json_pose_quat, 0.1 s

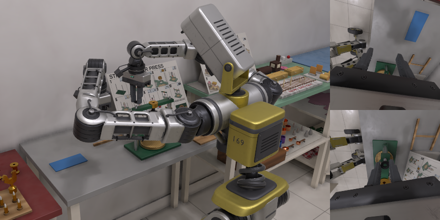R 426 127 251, 0 0 -100, 98 21 0, 21. L 384 332 231, 0 0 -100, 100 -6 0, 59. Base. Camera -699 970 854, 68 -60 -42, -65 -76 3
{"right": {"position": [0.426, 0.127, 0.251], "rotation": [0.001, 0.627, 0.779, -0.001], "gripper": 0.021}, "left": {"position": [0.384, 0.332, 0.231], "rotation": [0.001, -0.727, -0.686, -0.001], "gripper": 0.059}, "base": [0.000, 0.000, 0.000]}

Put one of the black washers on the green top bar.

{"right": {"position": [0.427, 0.131, 0.244], "rotation": [0.002, 0.627, 0.779, 0.000], "gripper": 0.017}, "left": {"rotation": [0.001, -0.727, -0.687, 0.000]}}
